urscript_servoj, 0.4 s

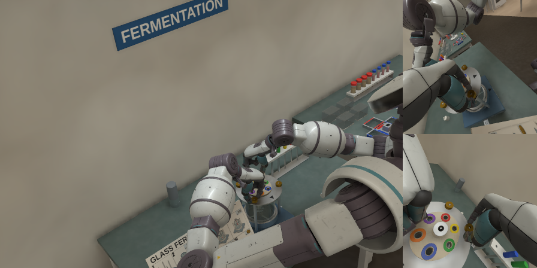R joints 54 29 -49 110 31 -81 33, 675 -18 211, 2 0 -100, 92 38 2, 11, tips 21 36 153, 25 81 155, 9 54 85. L joints 61 49 -58 112 88 -68 -38, 561 102 215, 0 -1 -100, -2 100 -1, 10, tips 19 -37 153, 23 -81 154, 9 -54 85. Torso joints 543. Base. Camera -386 929 1378, 70 -46 -55, -61 -78 -12
servoj([0.9373, 0.5045, -0.8523, 1.9236, 0.5372, -1.4084, 0.5706]) # right
rq_move(231) # right
set_thumb([0.021, 0.036, 0.153]) # right
set_index([0.025, 0.081, 0.155]) # right
set_middle([0.009, 0.054, 0.085]) # right
servoj([1.0729, 0.8546, -1.0076, 1.9508, 1.5300, -1.1836, -0.6638]) # left
rq_move(233) # left
set_thumb([0.019, -0.037, 0.153]) # left
set_index([0.023, -0.081, 0.154]) # left
set_middle([0.009, -0.054, 0.085]) # left
set_torso([0.543])
set_base([0.000, 0.000, 0.0000])

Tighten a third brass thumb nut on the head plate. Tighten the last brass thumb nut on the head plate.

servoj([1.0349, 0.5700, -0.8849, 1.7680, 1.1014, -1.2082, -0.1917]) # right
rq_move(226) # right
set_thumb([0.020, 0.035, 0.152]) # right
set_index([0.025, 0.083, 0.155]) # right
servoj([0.9684, 0.9096, -0.9728, 2.1586, 0.9763, -1.1009, 0.2265]) # left
rq_move(226) # left
set_thumb([0.020, -0.035, 0.153]) # left
set_index([0.023, -0.083, 0.154]) # left
set_middle([0.008, -0.054, 0.085]) # left
set_base([0.000, 0.000, -0.0001])
